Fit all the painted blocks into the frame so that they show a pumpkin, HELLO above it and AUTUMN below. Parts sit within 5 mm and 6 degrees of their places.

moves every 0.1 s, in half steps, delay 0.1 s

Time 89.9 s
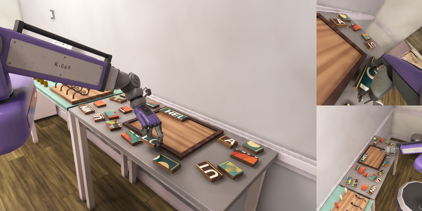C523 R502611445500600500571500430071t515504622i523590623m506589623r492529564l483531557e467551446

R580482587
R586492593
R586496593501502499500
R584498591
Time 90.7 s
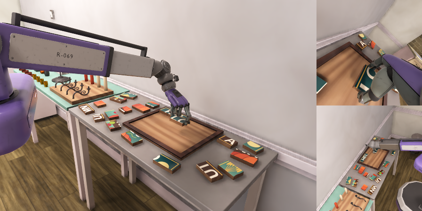C523 R534609480499600500569500428071t515504622i523590623m506589623r492529564l483531557e499552482

R566524572
R548524551
R530518532
R514510514
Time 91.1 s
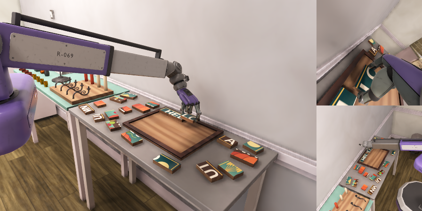C523 R546614493499600500568500427071t515504622i523590623m506589623r492529564l483531557e509557493

hold
hold
hold
hold
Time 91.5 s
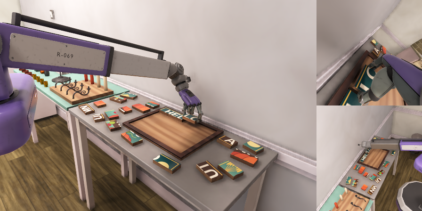C523 R547615495500600500568500427071t515504622i523590623m506589623r492529564l483531557e510558494

hold
hold
R499496499
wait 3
R502508496506500506500
R504518493512500513500
R506522492517500517500
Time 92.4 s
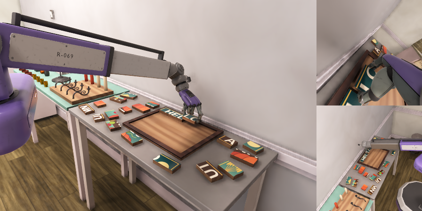C523 R547616495498600502568503427071t515504622i523590623m506589623r492529564l483531557e510558493

R504516493517500517500
R503510497511500512500
R503504500506500506500t500511500i500496501m500495500
R503500503t500504500i500499500m500498500
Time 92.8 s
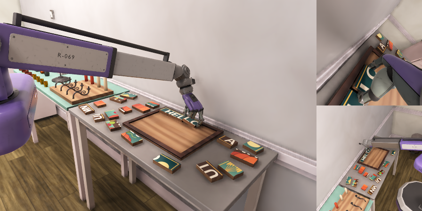C523 R548620495488599511567516428071t515504622i523590623m506590623r492529564l483531557e516558489

Rt500499500i500501500m500501500r500499500
Rr500499500
R501498499t500499500i500501500m500501500r500500499
Rt500499500i500501500m500501500r500501500
R499498499t500497500i500503499m500503500
